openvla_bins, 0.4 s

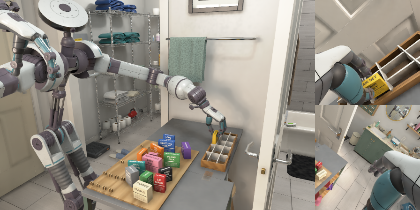R -352 -96 666, 1 95 30, 95 8 -31, 119, tips 21 -14 152, 30 130 154, 6 130 155. L 343 165 1369, 10 92 38, -88 -10 46, 13, tips 22 -41 153, 34 -76 154, 9 -75 155. Base. Camera 1490, -1 -96 -29

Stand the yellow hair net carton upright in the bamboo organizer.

128 128 128 128 128 128 255 128 128 128 128 128 128 128 128 128 130 149 140 111 126 135 0 128 128 128 128 128 128 128 128 128 128 128 128
